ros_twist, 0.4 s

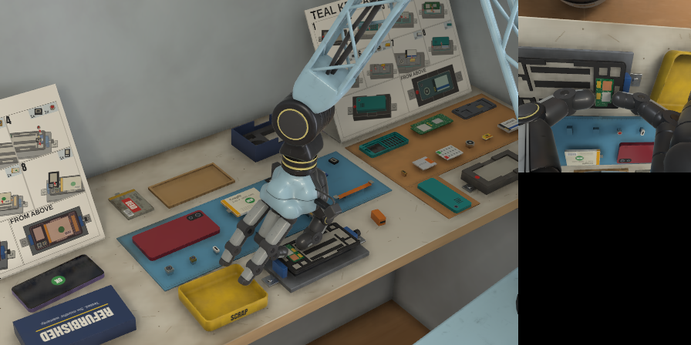R 545 83 891, 0 5 -100, 10 99 5, 22, tips 0 -25 157, 30 123 159, 0 20 160, -30 120 160. Camera -302 940 1872, 61 -56 -56, -67 -74 1

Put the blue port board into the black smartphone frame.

twist: {linear: {x: 0.050, y: -0.070, z: 0.032}, angular: {x: -0.02, y: 0.00, z: 0.43}}
gripper: {position: 0.030}
thumb: {thumb_x: 0.000, thumb_y: -0.006, thumb_z: 0.002}
index: {index_x: 0.000, index_y: 0.005, index_z: -0.006}
middle: {middle_x: 0.000, middle_y: 0.015, middle_z: 0.000}
ring: {ring_x: 0.000, ring_y: 0.008, ring_z: -0.005}
